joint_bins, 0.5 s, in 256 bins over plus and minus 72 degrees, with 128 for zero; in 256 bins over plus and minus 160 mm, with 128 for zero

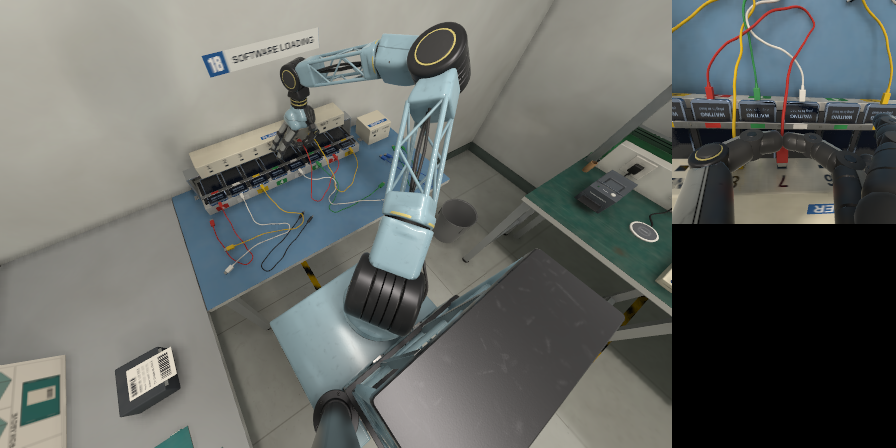R joints 57 60 67 92 -55 67 -64, 753 -192 948, 1 6 -100, 7 100 6, 0, tips 0 -13 158, 30 116 163, 0 7 160, -30 116 164. Torso joints 494. Base. Camera -2 164 1631, 44 -31 -85, -57 -82 0

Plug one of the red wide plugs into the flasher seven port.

126 129 127 125 127 129 124 1 128 128 128 128 128 128 128 128 128 128 128 128 128 128 128 128
